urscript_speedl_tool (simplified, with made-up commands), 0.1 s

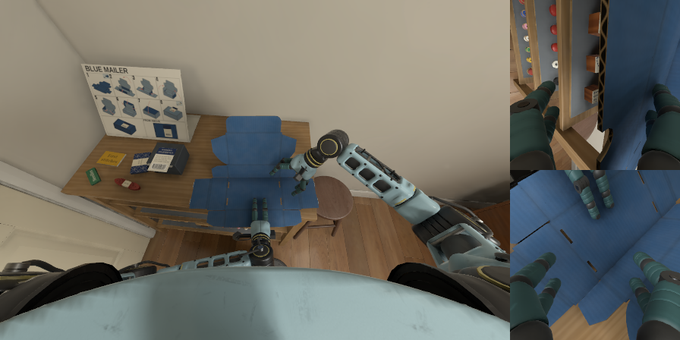R 113 553 303, -46 89 -3, -73 -36 59, 92, tips 19 -54 131, 19 54 131, -19 54 131, -19 -54 131. L 18 669 196, 0 68 73, -1 -73 68, 112, tips 19 74 127, 19 -56 134, -19 -56 134, -19 74 127. Base. Head 0 58. Camera 1425, 0 85 53, 100 0 0

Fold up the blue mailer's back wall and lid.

right: speedl(in_tool([0.022, 0.053, 0.052, 0.48, -0.28, -0.78]), a=5)
right: rq_move(21)
right: set_thumb([0.000, -0.017, 0.000])
right: set_index([0.000, 0.019, 0.000])
right: set_middle([0.000, 0.019, 0.000])
right: set_ring([0.000, -0.019, 0.000])
left: speedl(in_tool([0.000, 0.000, 0.000, 0.00, 0.00, 0.00]), a=5)
left: rq_move(29)
left: set_thumb([0.000, 0.000, 0.000])
left: set_index([0.000, 0.000, 0.000])
left: set_middle([0.000, 0.000, 0.000])
left: set_ring([0.000, 0.000, 0.000])
set_base([0.000, 0.000, 0.00])
set_head([0.00, 0.00])
